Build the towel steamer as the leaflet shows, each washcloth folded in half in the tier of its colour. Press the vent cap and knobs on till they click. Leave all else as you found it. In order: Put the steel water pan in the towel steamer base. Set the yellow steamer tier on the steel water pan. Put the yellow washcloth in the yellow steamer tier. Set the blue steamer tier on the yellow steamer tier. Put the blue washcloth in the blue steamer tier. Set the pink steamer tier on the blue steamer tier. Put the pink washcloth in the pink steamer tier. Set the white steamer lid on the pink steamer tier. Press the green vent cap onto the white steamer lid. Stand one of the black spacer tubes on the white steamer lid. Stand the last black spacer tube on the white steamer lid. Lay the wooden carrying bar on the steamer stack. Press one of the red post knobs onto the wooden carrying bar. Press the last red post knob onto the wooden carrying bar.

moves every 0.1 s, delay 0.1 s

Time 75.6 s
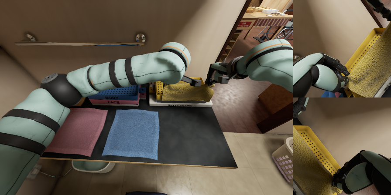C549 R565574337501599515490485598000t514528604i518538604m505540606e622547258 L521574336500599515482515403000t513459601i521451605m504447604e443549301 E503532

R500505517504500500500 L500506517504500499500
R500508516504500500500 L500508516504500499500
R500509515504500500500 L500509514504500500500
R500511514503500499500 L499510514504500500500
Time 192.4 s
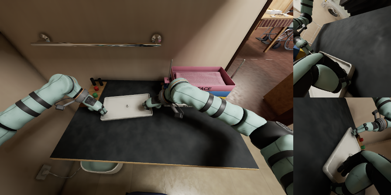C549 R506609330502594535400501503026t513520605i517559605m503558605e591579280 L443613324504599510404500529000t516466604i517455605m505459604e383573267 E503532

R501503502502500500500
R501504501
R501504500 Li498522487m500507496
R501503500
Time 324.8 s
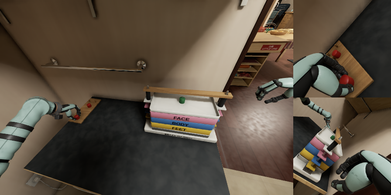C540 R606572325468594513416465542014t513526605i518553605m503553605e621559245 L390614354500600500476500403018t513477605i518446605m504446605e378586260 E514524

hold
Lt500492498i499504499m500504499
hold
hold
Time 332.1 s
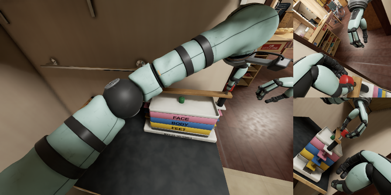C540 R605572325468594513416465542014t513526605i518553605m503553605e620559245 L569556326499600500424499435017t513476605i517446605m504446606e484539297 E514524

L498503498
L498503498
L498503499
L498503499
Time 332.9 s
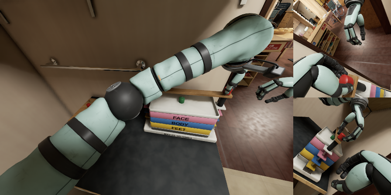C540 R605572325468594513416465542014t513526605i518553605m503553605e620559245 L569559326498600500424499435017t513476605i517446605m504446606e483541297 E514524

Lt501491498i500505499m500505498
L498500499t501490497i500506498
Lt501489497i500507498m500506498
Lt501482494i499511496m500508497
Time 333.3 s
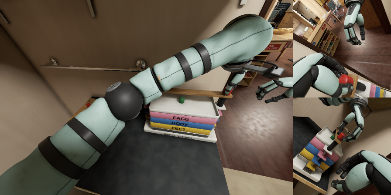C540 R605572325468594513416465542014t513526605i518553605m503553605e620559245 L569560326498600500424499435017t513475604i518446605m503446606e483541298 E514524

Lt502474490i499516494m501511495
hold
hold
hold
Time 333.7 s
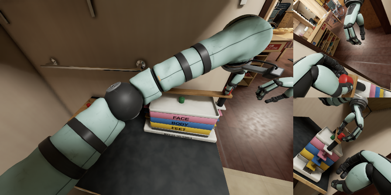C540 R605572325468594513416465542014t513526605i518553605m503553605e620559245 L569560326498600500424499435015t513474604i518447605m504446605e483541298 E514524

L498501499
L498504499
L498505499
L498506499
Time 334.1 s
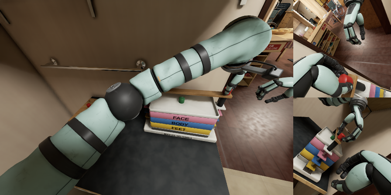C540 R605572325468594513416465542014t513526605i518553605m503553605e620559245 L569560326499600500424499435015t513474604i518447605m504446605e483542298 E514524

L498507499
L498507499
L498508499
hold
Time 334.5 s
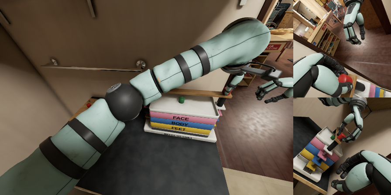C540 R605572325468594513416465542014t513526605i518553605m503553605e620559246 L569561327499600500424499435014t514473604i518447605m504446605e483542298 E514524

hold
L498508499
hold
hold
L498501500500500500500
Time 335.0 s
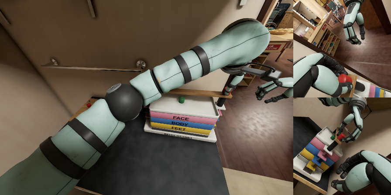C540 R605572325468594513416465542014t513526605i518553605m503553605e620559246 L569561327499600501424500435014t514473604i518447604m504446605e483542298 E514524

L498503499
L497503499499500501500
L497501499
L498499499
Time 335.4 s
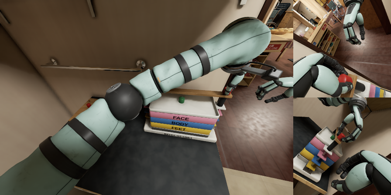C540 R605572325468594513416465542014t513526605i518553605m503553605e620559245 L569561326499600500424499435014t514473604i518447604m504446605e483542298 E514524

L497498499
Lt502475489m500510497
hold
hold
hold
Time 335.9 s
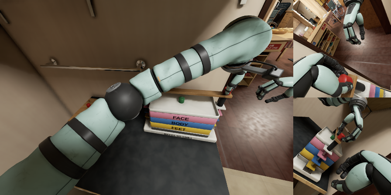C540 R605571325468594513416465542014t513526605i518553605m503553605e620559245 L569560326498600500424499435014t514473604i518447604m504446605e483542298 E514524

hold
L498498499
L498497499
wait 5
L498498499
hold
hold
hold
L498498499500500500500t500484494i500509497m500506497
Lt500497500i500502500m500501500
Lt500501500i500499500m500499500
Lt500501500i500498500m500498500
Lt500501500i500498500m500498500
Lt500502500i500497500m500497500
Lt500508499i500492500m500493500
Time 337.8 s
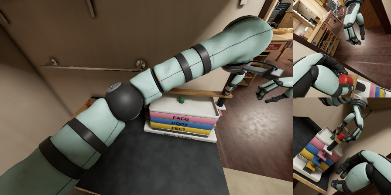C540 R605572325468594513416465542014t513526605i518553605m503553605e620559245 L569560326498600500424499435019t514476605i518445605m503444605e483542298 E514524

Lt499511499i500490500m500492500
Lt499508500i500493501
Li500497500
hold
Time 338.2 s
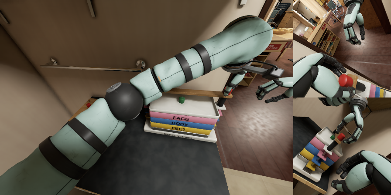C540 R605572325468594513416465542014t513526605i518553605m503553605e620559245 L569560326498600500424499435036t513485604i518436605m503437605e483541298 E514524

hold
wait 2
L497489498500500499500
L495479498
L486475497500499499500
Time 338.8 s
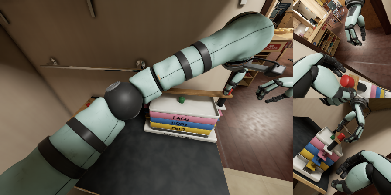C540 R605572325468594513416465542014t513526605i518553605m503553605e620559245 L569557326499600500424499435038t513486605i518436605m503436606e483541297 E514524

L475476496500497499500
L464484496500496499500
L458493496500496500500
L456498496500496500500
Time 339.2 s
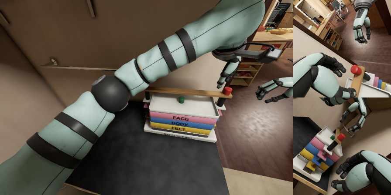C540 R605572325468594513416465542014t513526605i518553605m503553605e620559245 L557550325501600501427501431038t513486605i518436605m503436606e475538302 E514524

L456499495499496500500
L456499495499496501500
L455499495499496501500
L455498496499496501500
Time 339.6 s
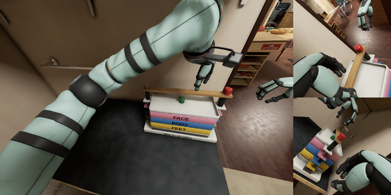C540 R605572325468594513416465542014t513526605i518553605m503553605e620559245 L539550324501600501432501427038t513486605i518436605m503435606e458540308 E514524

L456498496499495501500
L456500497499495501500
L456501498499496501500e462504499
L456503500499496501500e462506497
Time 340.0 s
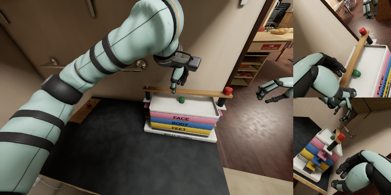C540 R605572325468594513416465542014t513526605i518553605m503553605e620559245 L520550323501600500437501423038t513486605i518436605m503435606e440539310 E514524

L456505503500496500500e462508495
L457508506500495500500e463512494
L458509508499495501500
L459510509499496501500
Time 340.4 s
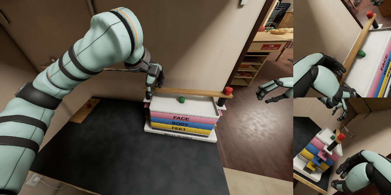C540 R605571325468594513416465542014t513526605i518553605m503553605e620559245 L502553325501600501442501418038t513486605i518436605m503435606e423542308 E514524

L459510508500496500500
L459510508500496500500
L459510509500496501500e469513484
L460511509500495501500e472513483
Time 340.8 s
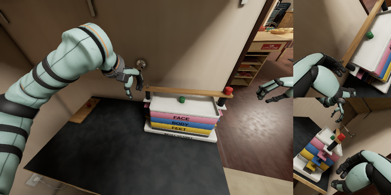C540 R605571325468594513416465542014t513526605i518553605m503553605e620559245 L484558329501600500447501415038t513486605i518436605m503435606e407546301 E514524

L460511509499495500500e473511481
L459510509499496500500
L460510508500496501500
L460511509501495501500
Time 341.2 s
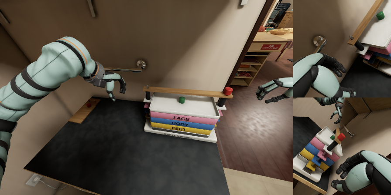C540 R605572325468594513416465542014t513526605i518553605m503553605e620559245 L467563333501600500453500412038t513486605i518436605m503435606e393551292 E514524

L460511509500495500500e478508477
L461512510500496500500
L462514511500496501500
L463516511500496501500
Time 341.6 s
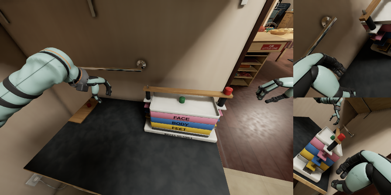C540 R606571325468594513416465542014t513526605i518553605m503553605e621559245 L450569338501600500459500409038t513486605i518436605m503435606e382553281 E514524

L464518512500496501500e490512485
L465519513500496500500e493516488
L466520513500496500500e494517488
L466520513501496501500e496516490
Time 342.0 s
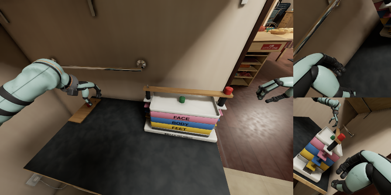C540 R605571325468594513416465542014t513526605i518553605m503553605e621559245 L434577344501600499464500407038t513486605i518436605m503435606e377557273 E514524

L466520513501497501500e498517493
L466520513500497500500e499518494
L467520513500496500500
L467520513500496501500
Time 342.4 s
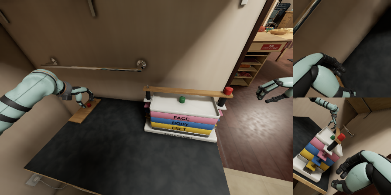C540 R606571325468594513416465542014t513526605i518553605m503553605e621559245 L419587351501600500469500405038t513486605i518436605m503435606e375564269 E514524

L467519514500496501500
L467519515501497501500
L470519519501497501500
L477516526500497500500
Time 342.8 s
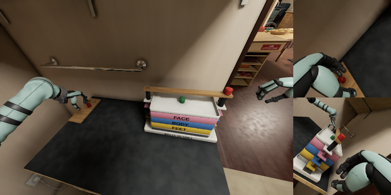C540 R606571325468594513416465542014t513526605i518553605m503553605e621559245 L405597358501600500474500404038t513486605i518436605m503435606e376570267 E514524

L485514533
L492512537501499501500
L497511537
L500512524
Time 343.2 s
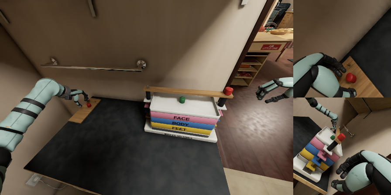C540 R606571325468594513416465542014t513526605i518553605m503553605e621559245 L398604372501600499476499403038t513486605i518436605m503435606e383574277 E514524

L501514510
L501508502
hold
hold
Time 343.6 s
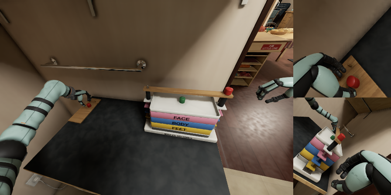C540 R606571325468594513416465542014t513526605i518553605m503553605e621559245 L398609377500600500476500403038t513486605i518436605m503435606e389576283 E514524

hold
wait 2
L501498499
L502498499
hold
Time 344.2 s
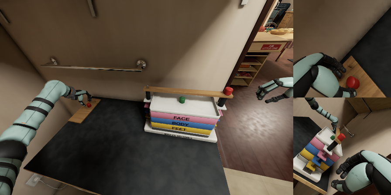C540 R605571325468594513416465542014t513526605i518553605m503553605e621559245 L398609378500600500476500403038t513486605i518436605m503435606e389576283 E514524

hold
hold
L501503498
L501508498
L500510498500501500500
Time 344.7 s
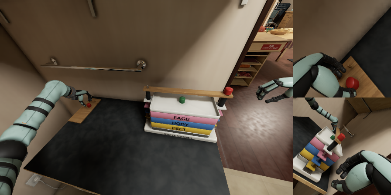C540 R606571325468594513416465542014t513526605i518553605m503553605e621559245 L399610377500600500476500403038t513486605i518436605m503435606e389577283 E514524

L500509498
L500505499
hold
hold
